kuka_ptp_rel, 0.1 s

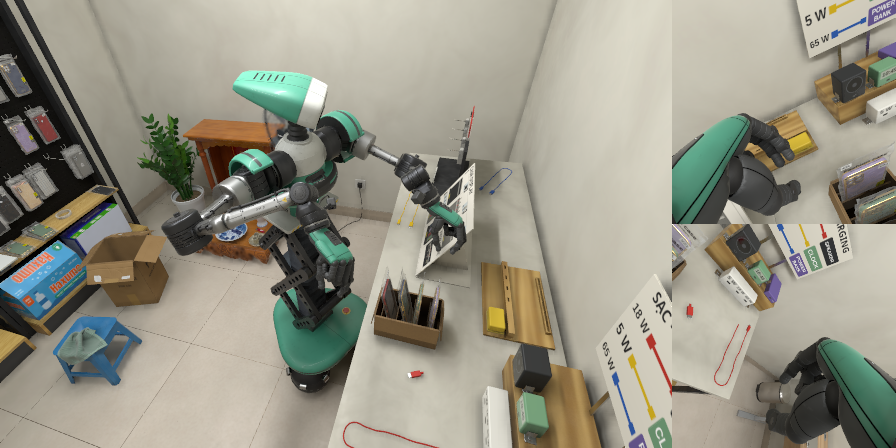R joints 109 73 -82 114 64 -86 17, 496 -353 1217, 10 -45 -89, 98 20 1, 19, tips 15 23 124, 15 71 126, 6 43 74, -10 40 66, -21 39 59. L joints 73 18 -55 91 30 -96 81, 595 20 1129, 17 -25 -95, -90 -42 -5, 23, tips 15 -28 124, 23 -66 125, 6 -66 126, -10 -40 66, -22 -39 59. Torso joints 322. Base. Camera 874 -711 1828, -54 55 -63, 74 67 -5

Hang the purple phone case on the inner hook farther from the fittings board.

R: GRIP(19.5)
L: PTP_REL {A1 1.07, A2 -4.09, A3 -1.00, A4 -5.20, A5 -1.30, A6 1.50, A7 0.29}
L: GRIP(22.6)
